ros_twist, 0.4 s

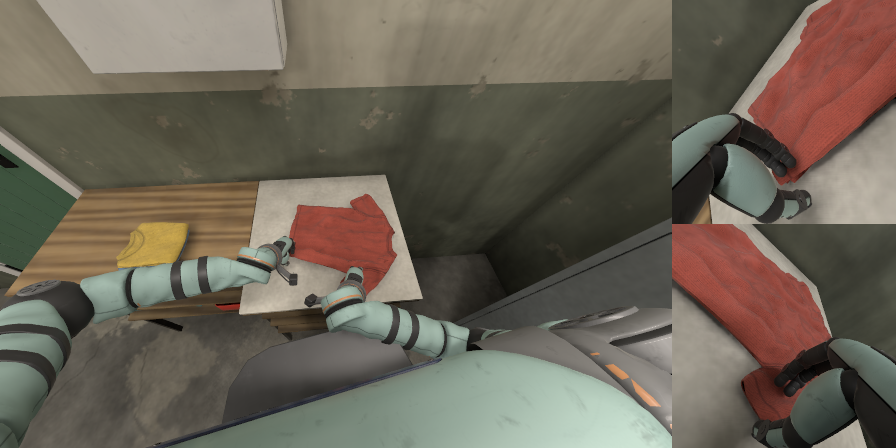R 287 -118 21, 5 -4 -100, 81 -58 7, 35, tips 13 15 104, 18 63 105, 3 63 105. L 416 37 22, 7 -3 -100, -91 41 -8, 23, tips 12 -21 104, 17 -57 105, 4 -57 105. Base. Head -14 52. Camera 91 -18 622, 56 -15 -82, -24 -97 1

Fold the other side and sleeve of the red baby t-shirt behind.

right_twist: {linear: {x: 0.000, y: 0.000, z: -0.015}, angular: {x: 0.00, y: 0.00, z: 0.00}}
right_gripper: {position: 0.035}
right_thumb: {thumb_x: 0.000, thumb_y: 0.000, thumb_z: 0.000}
right_index: {index_x: 0.000, index_y: 0.000, index_z: 0.000}
right_middle: {middle_x: 0.000, middle_y: 0.000, middle_z: 0.000}
left_twist: {linear: {x: 0.011, y: -0.006, z: -0.017}, angular: {x: 0.00, y: 0.00, z: 0.00}}
left_gripper: {position: 0.023}
left_thumb: {thumb_x: 0.000, thumb_y: 0.000, thumb_z: 0.000}
left_index: {index_x: 0.000, index_y: 0.000, index_z: 0.000}
left_middle: {middle_x: 0.000, middle_y: 0.000, middle_z: 0.000}
cmd_vel: {linear: {x: 0.000, y: 0.000}, angular: {z: 0.000}}
head: {pan: 0.00, tilt: 0.00}
